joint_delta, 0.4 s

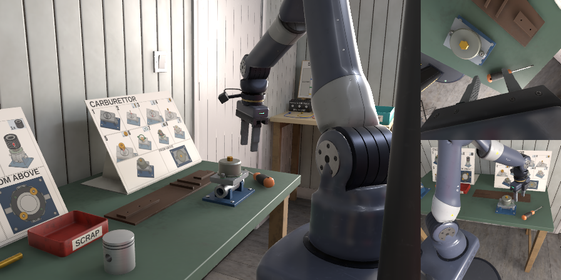R joints 32 29 89 1 55 -95, 449 -240 140, 10 -5 -99, 88 -46 11, 52. Torso joints 480. Base. Camera -160 664 382, 63 -75 -21, -77 -64 0

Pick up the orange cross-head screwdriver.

R533496546509405810500 B500500500
